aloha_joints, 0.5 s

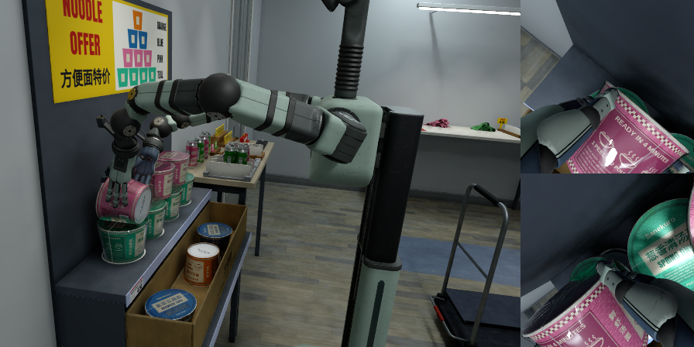R joints 98 1 48 44 4 -48 88, 644 94 419, 1 99 -14, 10 -14 -98, 33, tips 58 74 73, 28 117 85, 5 122 93, -17 110 94. L joints 111 29 57 67 50 -33 46, 629 155 436, 11 -85 -52, -19 -53 83, 35, tips 57 -74 73, 28 -117 85, 5 -126 89, -18 -113 91. Torso joints 791. Base. Camera 154 1096 773, 11 -95 -29, -99 -13 7
[1.945, 0.504, 1.001, 1.166, 0.881, -0.580, 0.801, 0.44, 0.057, -0.074, 0.073, 0.028, -0.117, 0.085, 0.005, -0.126, 0.089, -0.018, -0.113, 0.091, 1.709, 0.013, 0.832, 0.764, 0.074, -0.840, 1.528, 0.41, 0.058, 0.074, 0.073, 0.028, 0.117, 0.085, 0.005, 0.122, 0.093, -0.017, 0.110, 0.094, 0.791, 0.000, 0.000, 0.000]

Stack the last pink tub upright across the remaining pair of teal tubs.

[1.968, 0.499, 1.006, 1.161, 0.890, -0.605, 0.802, 0.37, 0.052, -0.078, 0.071, 0.028, -0.117, 0.085, 0.005, -0.125, 0.089, -0.017, -0.109, 0.093, 1.736, 0.018, 0.846, 0.780, 0.078, -0.848, 1.538, 0.21, 0.055, 0.076, 0.072, 0.028, 0.117, 0.084, 0.004, 0.114, 0.099, -0.018, 0.114, 0.090, 0.791, 0.000, 0.000, 0.000]
